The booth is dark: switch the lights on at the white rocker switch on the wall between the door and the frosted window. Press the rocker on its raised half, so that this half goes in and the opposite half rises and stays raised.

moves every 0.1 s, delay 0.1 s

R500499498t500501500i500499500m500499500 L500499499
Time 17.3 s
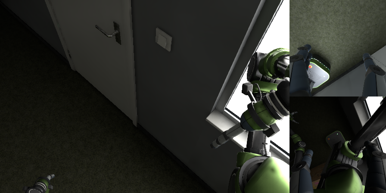C559 R562659316492600504593506535126t500425646i512574647m488574647e597669375 L385834317496600504500496600126t500575645i512426647m488426647e454764243

R501497498501498500500t500509500i500491500m500491500
R501493497504494499500t500512500i500488500m500488500
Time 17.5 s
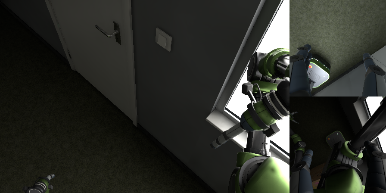C559 R562659316492600504593506535126t500426646i512573647m488573647e597669375 L385834317496600504500496600126t500575645i512426647m488426647e454764243

R501487496506489498500t500511499i500489499m500489499
R500482496507483497500t500510499i500490499m500490499
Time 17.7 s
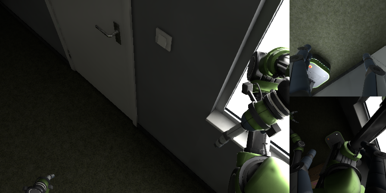C559 R562658316493600506592505539111t500435646i512563647m488563647e597668375 L385834317496600504500496600126t500575645i512426647m488426647e454764243

R499478497505477497500t500511500i500489500m500489500
R498475499502472497500t500512500i500488500m500488500
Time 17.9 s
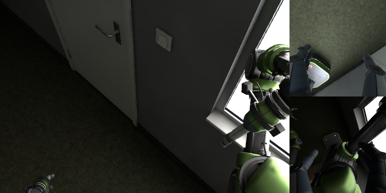C559 R562654316493599509587501550099t500441645i512557646m488557646e594664375 L385833317495600504500496600126t500575645i512426647m488426647e454764243

R498476503499469497500t500512500i500488500m500488500
R498479505496467497500t500512500i500488500m500488500
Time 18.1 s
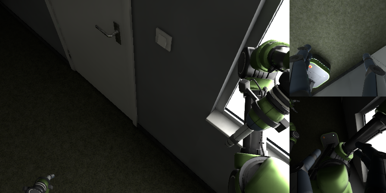C559 R562650316494599509576499565084t500449645i512550647m488550647e587662375 L385834317495600504500496600126t500575645i512426647m488426647e454764243

R498483508493467497500t500512500i500488500m500488500
R497487511490468497500t500512500i500488500m500488500
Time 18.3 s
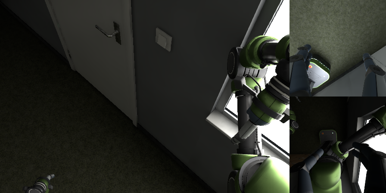C559 R562646317494600504561500579070t500456645i512543647m488543647e579661375 L385834317495600504500496600126t500575645i512426647m488426647e454764243

R496490513488469497500t500512500i500488500m500488500
R495493515487470496500t500512500i500488500m500488500
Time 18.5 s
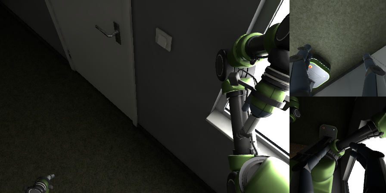C559 R561644319495600499548503587059t500462646i512537647m488537647e571664376 L385834317495600504500496600126t500575645i512426647m488426647e454764243

R495496516487470496500t500512500i500488500m500488500
R494499517486470495500t500512500i500488500m500488500
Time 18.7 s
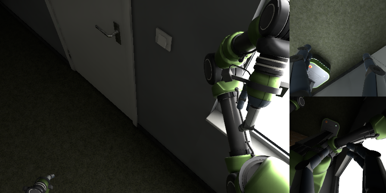C559 R560643322499599488527512596041t500471646i512528647m488528647e563668377 L385834317495600504500496600126t500575645i512426647m488426647e454764243

R493502518485470495500t500512500i500488500m500488500
R492504520485471495500t500505499i500496499m500496499
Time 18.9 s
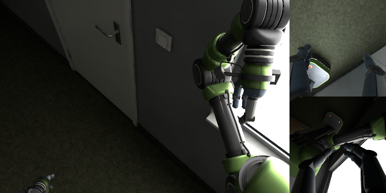C559 R559643326505598479508520598026t500478646i512521647m488521647e555673376 L385834317495600504500496600126t500575645i512426647m488426647e454764243

R491506521485471495500t500513495i500490497m500490497
R491507522485471495500t500504499i500497499m500497499
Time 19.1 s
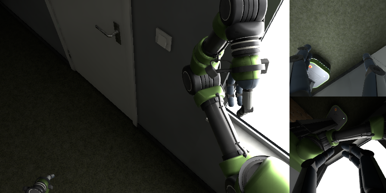C559 R558644329513595471491530595018t500483645i512517646m488517646e547679375 L385834317495600504500496600126t500575645i512426647m488426647e454764243

R490509522485471494500t500511496i500491497m500491497
R490511522485471494500t500496503i500501502m500501502
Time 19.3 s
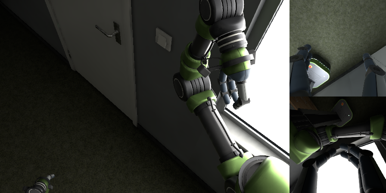C559 R556645334522591465475539589008t500488643i512513645m488513645e540685373 L385834317495600504500496600126t500575645i512426647m488426647e454764243

R489513523484471494500t500503499i500497499m500497499
R488514524484471494500t500494503i500503502m500503502
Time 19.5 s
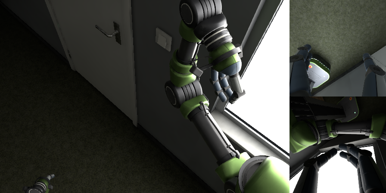C559 R555647338532587461462549578006t500489644i512512645m488512645e534691370 L385834317495600504500496600126t500575645i512426647m488426647e454764243

R487516525484471494500
R487517526485471495500
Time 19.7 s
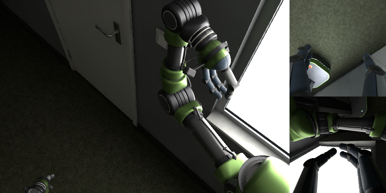C559 R552650343542581459450558564008t500488644i512512646m488512646e528698367 L385834317496600504500496600126t500575645i512426647m488426647e454764243

R487519526484471495500
R487520527484471495500
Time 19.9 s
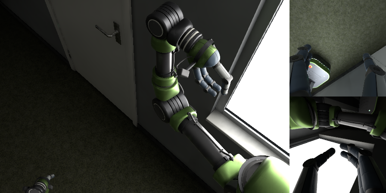C559 R550653348552575460442566548012t500485645i512514646m488514646e524704363 L385834317496600504500496600126t500575645i512426647m488426647e454764243

R487521528484471495500i500501500m500501500
R486521529484471495500
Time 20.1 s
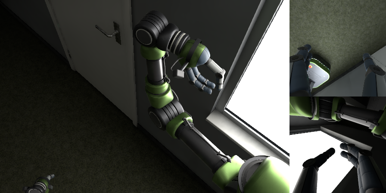C559 R548656353561569462437572530012t500485646i512514646m488514646e520710359 L385834317496600504500496600126t500575645i512426647m488426647e454764243

R485522529484471495500
R485523530483471496500
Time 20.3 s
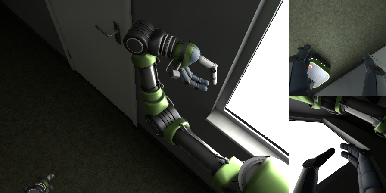C559 R545660359570564467436576511013t500485646i512514646m488514646e517716355 L385834317496600504500496600126t500575645i512426647m488426647e454764243

R485524531483472496500
R484525531483472496500
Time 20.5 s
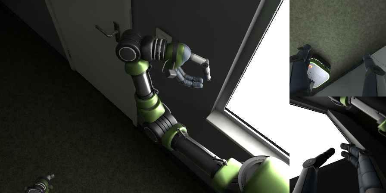C559 R543664364577558474438578490013t500485646i512515646m488515646e515722351 L385834317496600504500496600126t500575645i512426647m488426647e454764243

R483525532483472496500
R483526533483471496500
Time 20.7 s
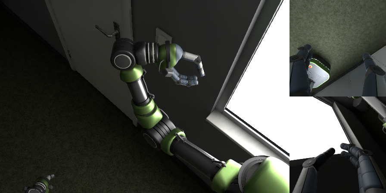C559 R540669371582554481443577471013t500485646i512515646m488515646e514726347 L385834317496600504500496600126t500575645i512426647m488426647e454764243

R482526534483471497500
R482526535482471497500
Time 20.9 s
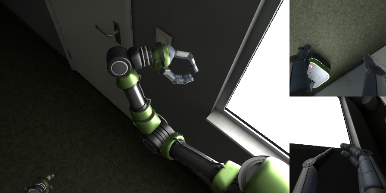C559 R536674377586550491452574453013t500485646i512515646m488515646e514731344 L385834317496600504500496600126t500575645i512426647m488426647e454764243

R481526535482472497500
R481526536483472496500
